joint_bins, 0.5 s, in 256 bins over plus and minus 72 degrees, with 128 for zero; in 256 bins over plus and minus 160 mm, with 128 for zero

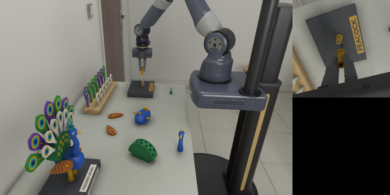R joints 30 45 95 0 40 59, 433 -219 911, 0 0 -100, -100 0 0, 13. Torso joints 576. Base. Camera 296 1065 1392, 8 -88 -46, -100 -9 0

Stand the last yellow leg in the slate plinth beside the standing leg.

127 129 129 128 127 129 22 128 128 128 128
